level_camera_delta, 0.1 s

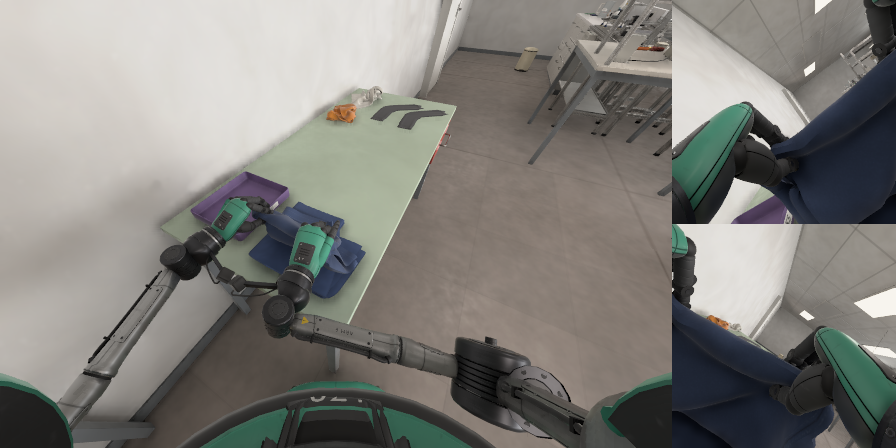R -43 422 341, 23 64 73, 20 -77 61, 3, tips 15 30 124, 21 49 125, 4 48 125, -13 47 122, -28 87 110. L -184 429 422, 46 58 67, -32 82 -48, 4, tips 16 -33 125, 21 -51 126, 6 -52 126, -13 -49 122, -28 -49 109. Base. Head 0 46. Camera 1389, 0 75 66, 100 0 0

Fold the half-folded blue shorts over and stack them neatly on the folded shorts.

R509484514498500501497t506544476i497475486m501487493r500500500l500501500 L508484515498500502496t506453474i497527486m498514492r501501499l500500500 B500500500 E500500
